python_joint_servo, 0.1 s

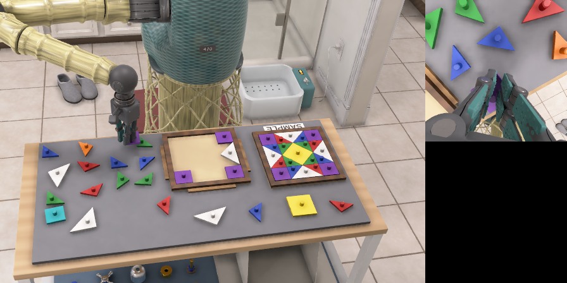R joints 120 73 55 138 91 80 -68, 493 -314 921, 0 0 -100, -77 -64 0, 12. Torso joints 616. Base. Camera 1800 -342 2124, -71 17 -68, 18 98 6
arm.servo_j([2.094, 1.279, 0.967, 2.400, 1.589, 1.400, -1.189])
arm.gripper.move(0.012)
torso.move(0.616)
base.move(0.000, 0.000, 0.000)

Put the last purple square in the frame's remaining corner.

arm.servo_j([2.077, 1.152, 0.993, 2.418, 1.617, 1.354, -1.050])
arm.gripper.move(0.000)
